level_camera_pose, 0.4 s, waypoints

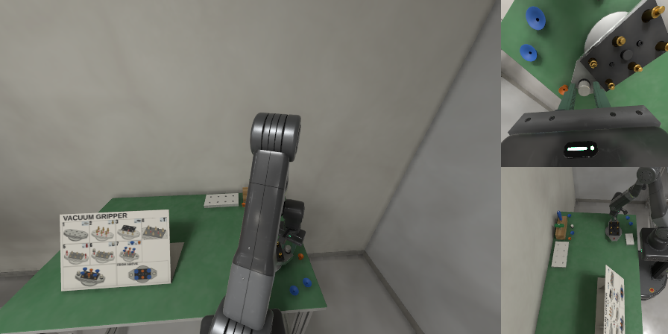R 168 679 476, 0 100 0, -85 0 52, 32. Base. Camera 1601, 0 49 87, 100 0 0
R542670369500600500415500552032 B500500500

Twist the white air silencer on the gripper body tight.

R542670369500600500415500553018
